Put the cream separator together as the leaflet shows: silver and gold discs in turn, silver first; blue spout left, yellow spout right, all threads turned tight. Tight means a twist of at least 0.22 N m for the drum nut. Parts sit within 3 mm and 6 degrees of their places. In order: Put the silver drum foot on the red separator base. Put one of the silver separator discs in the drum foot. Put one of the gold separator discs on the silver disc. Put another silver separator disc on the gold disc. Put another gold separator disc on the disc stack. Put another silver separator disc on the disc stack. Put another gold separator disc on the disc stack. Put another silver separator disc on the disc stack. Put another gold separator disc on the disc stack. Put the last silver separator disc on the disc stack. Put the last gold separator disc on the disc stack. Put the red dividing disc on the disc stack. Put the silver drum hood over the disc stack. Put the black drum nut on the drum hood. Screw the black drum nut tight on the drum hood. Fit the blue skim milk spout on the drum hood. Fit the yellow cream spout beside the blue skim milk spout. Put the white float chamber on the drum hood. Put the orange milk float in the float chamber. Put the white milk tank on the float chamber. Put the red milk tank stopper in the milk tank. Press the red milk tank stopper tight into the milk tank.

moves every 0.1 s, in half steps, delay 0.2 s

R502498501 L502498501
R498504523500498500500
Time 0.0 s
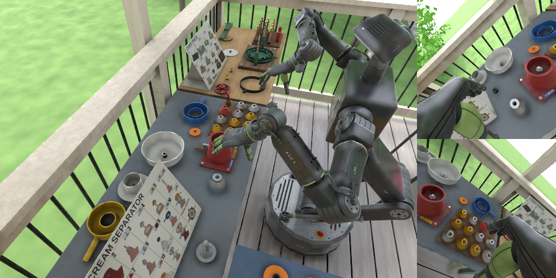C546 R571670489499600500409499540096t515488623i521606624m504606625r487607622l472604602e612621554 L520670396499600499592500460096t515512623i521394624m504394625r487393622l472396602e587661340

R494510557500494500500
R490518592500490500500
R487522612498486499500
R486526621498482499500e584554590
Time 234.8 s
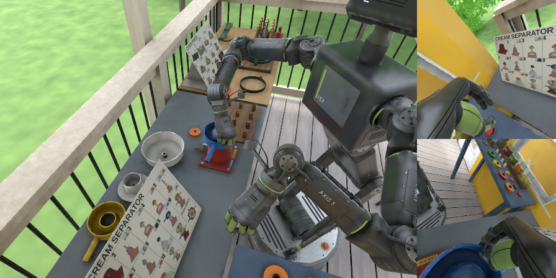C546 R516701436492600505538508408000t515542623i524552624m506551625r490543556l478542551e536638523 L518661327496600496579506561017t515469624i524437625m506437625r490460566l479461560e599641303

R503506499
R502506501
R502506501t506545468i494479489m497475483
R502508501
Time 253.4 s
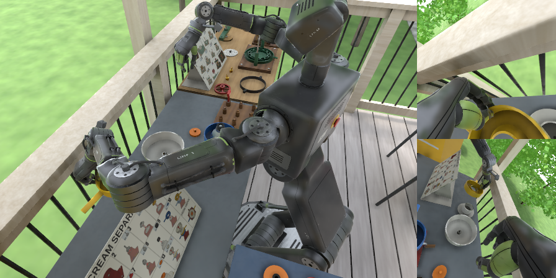C546 R477644492499600498425498434014t515527624i515566625m506544574r490540566l479539559e566615515 L398690388512599502598488514000t515457623i524448625m506447624r490457556l478459551e458618329

L562448596501548498500
L569456595501550498500
L573458596500552500500
L577468592500554500500
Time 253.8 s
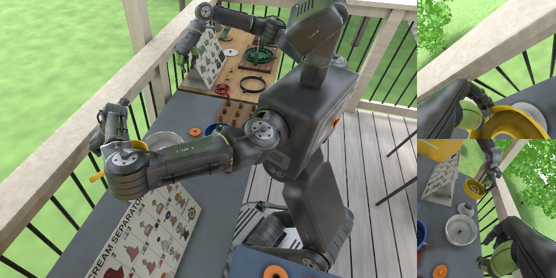C546 R477644492499600498425498434014t515527624i515566625m506544574r490540566l479539559e566616514 L410679409513599498597487480000t515457623i524448625m506447624r490457556l478459551e456614333

L583472590501556498500e488482543
L589476586501558498500e489482545
L593480581500560500500e490486548
L600486575500562500500e491488549
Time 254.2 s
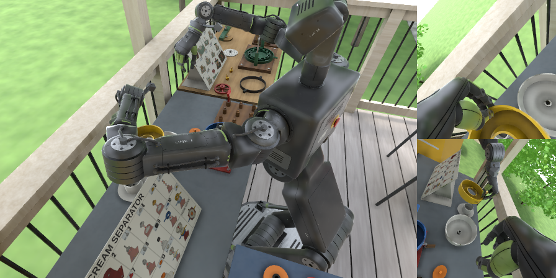C546 R477643492499600498425498434014t515527624i515566625m506544574r490540566l479539559e566615514 L427673428511599493581487443000t515457623i524448625m506447624r490457556l478459551e453611341

L602486570501562498500
L605488564501562498500
L606494556500562500500
L609496551500562500500
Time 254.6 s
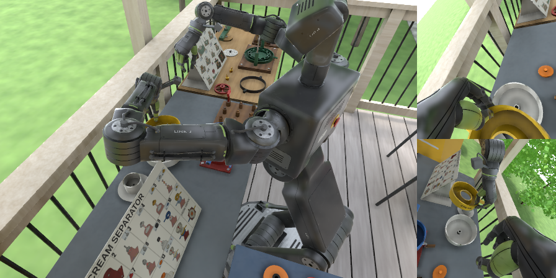C546 R477644492499600498425498434014t515527624i515566625m506544574r490540566l479539559e566615514 L448670444506599488547487413000t515457623i524448625m506447624r490457556l478459551e452608351

L611498545501562498500e499494561
L611498536501564498500
L611500530500564500500
L612504524500564500500
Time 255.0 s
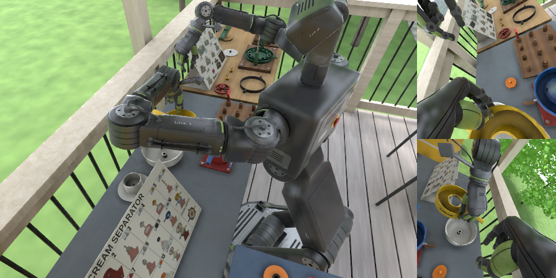C546 R477644492499600498425498434014t515527624i515566625m506544574r490540566l479539559e566615514 L471670455501599487501487401000t515457623i524448625m506447624r490457556l478459551e451607363

L613506516500564500500
L611506510500562500500i493526485
L614508505500562500500e516510573
L614510500501564498500e518512572
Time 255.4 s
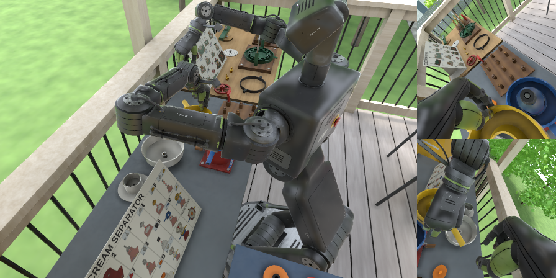C546 R477644492499600498425498434014t515527624i515566625m506544574r490540566l479539559e566615514 L494671460494599488455487412000t515457623i524448625m506447624r490457556l478459551e452609377

L609512496501560498500
L602512493500554500500
L576510492500538500500
L546506494500524500500
